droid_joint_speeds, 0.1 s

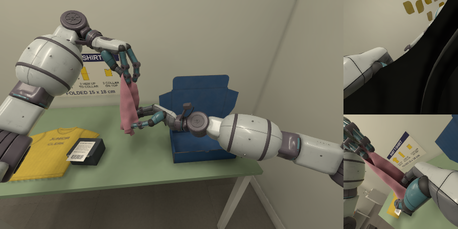R joints 93 43 -79 106 126 -8 29, 716 98 1019, -25 96 -14, 97 25 0, 31, tips 22 32 153, 30 84 155, 6 84 155. L joints 101 25 -35 69 118 -106 -53, 758 99 1180, -24 -36 -90, 29 86 -42, 0, tips 13 -51 151, 30 -54 152, 6 -66 156. Torso joints 412. Base. Head -5 35. Camera 232 -8 1381, 82 -7 -57, -9 -100 0

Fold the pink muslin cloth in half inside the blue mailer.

[0.04, -0.02, -0.05, -0.01, -0.01, 0.03, 0.03, 0.74, 0.000, 0.000, 0.000, 0.000, 0.000, 0.000, 0.000, 0.000, 0.000, 0.00, 0.00, 0.00, 0.00, 0.00, 0.00, 0.00, 1.00, 0.000, 0.000, 0.000, 0.000, 0.000, 0.000, 0.000, 0.000, 0.000, 0.000, 0.000, 0.000, 0.00, 0.00, 0.00]
